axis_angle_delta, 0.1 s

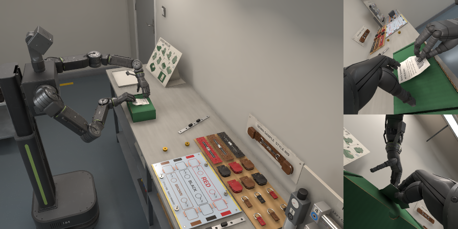R 580 45 926, 87 0 -50, 50 0 87, 0, tips 14 34 104, 20 42 105, 3 42 103, -10 39 101, -23 39 92. L 642 89 934, -11 1 -99, -28 96 4, 81, tips 12 10 103, 18 -89 104, 4 -89 106, -11 -90 102, -24 -88 86. Base. Camera 274 -1669 1947, 27 79 -55, 95 -32 1

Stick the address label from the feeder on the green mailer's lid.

right position: 0.0 0.1 -0.1; rotation: -0.83 0.51 0.21 0.1; thumb: 0.1 1.5 -0.6; index: -0.3 -1.0 -0.4; middle: 0.1 -0.4 -0.2; ring: 0.0 0.0 0.0; little: 0.0 0.0 0.0
left position: -0.5 0.1 -2.3; rotation: -0.15 -0.97 0.21 0.1; thumb: 0.0 0.0 0.0; index: 0.0 0.0 0.0; middle: 0.0 0.0 0.0; ring: 0.0 0.0 0.0; little: 0.0 0.0 0.0
base: 0.0 0.0 0.0
